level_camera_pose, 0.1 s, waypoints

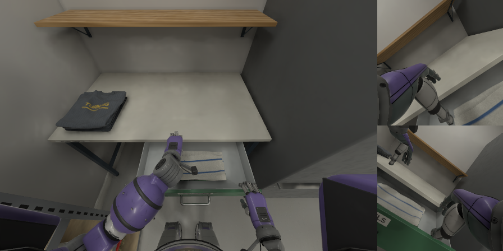R 223 583 102, 0 85 53, 1 -53 85, 45, tips 15 16 125, 21 77 126, 4 75 126, -13 75 122. L -46 537 290, 0 95 32, 0 32 -95, 92, tips 15 7 124, 21 -100 126, 4 -100 125, -13 -100 122. Base. Head 0 52. Camera 1429, 0 78 62, 100 0 0
R556646276500585553501447585045t500500500i500500500m500500500r500500500 L488634322500595532500532405092t500500500i500500500m500500500r500500500 B500500500 E500500

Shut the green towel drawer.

R555647273500586550501450586039t500504500i500497500m500497500r500497500 L489634323500595530500530405095t500501500i500498500m500499500r500499500
